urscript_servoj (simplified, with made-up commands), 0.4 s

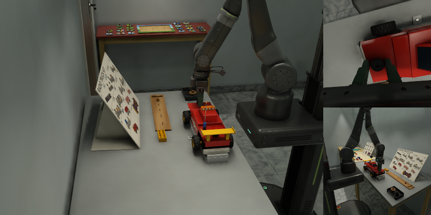R joints 13 31 122 0 26 -5, 335 -129 103, 0 0 -100, 14 99 0, 34. Torso joints 446. Base. Camera 673 1165 776, -11 -88 -47, -99 13 0
servoj([0.2223, 0.5431, 2.1351, 0.0038, 0.4614, -0.0812])
rq_move(177)
set_torso([0.446])
set_base([0.000, 0.000, 0.0000])

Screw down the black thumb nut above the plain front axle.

servoj([0.2200, 0.5432, 2.1324, 0.0066, 0.4675, -0.9771])
set_base([0.000, 0.000, -0.0003])
